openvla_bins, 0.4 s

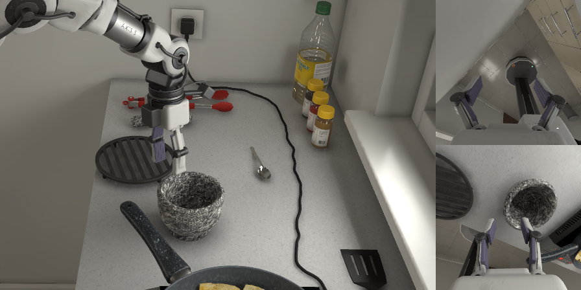R -94 30 1203, -1 88 48, 67 36 -65, 50. L -619 -390 1456, -7 83 56, 74 42 -52, 96. Camera 834, 7 -83 -56

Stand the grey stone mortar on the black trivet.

130 131 136 127 131 128 132 128 128 128 128 128 128 255
